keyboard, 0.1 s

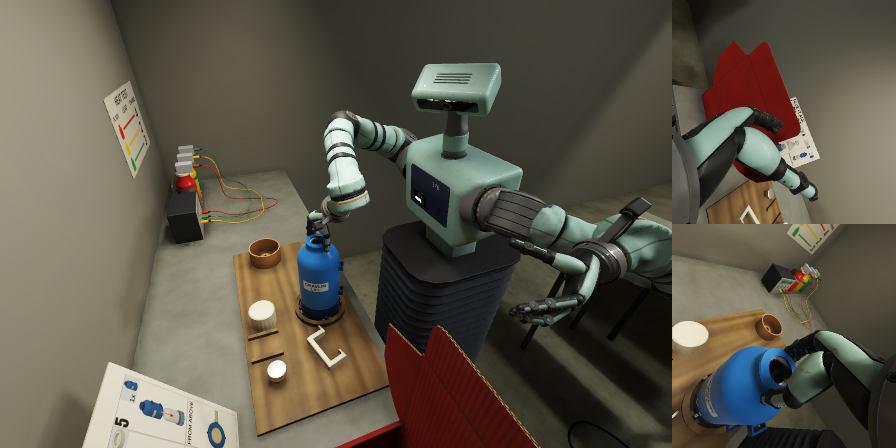R -40 459 626, 0 100 0, -59 0 81, 54, tips 12 8 105, 17 76 107, 2 73 105. L 253 282 310, -98 -8 20, 21 -42 88, 81, tips 13 10 103, 18 -89 104, 3 -89 105. Base. Camera 707, 0 54 84, 100 -1 0

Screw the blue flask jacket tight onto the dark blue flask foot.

R> e3 x15
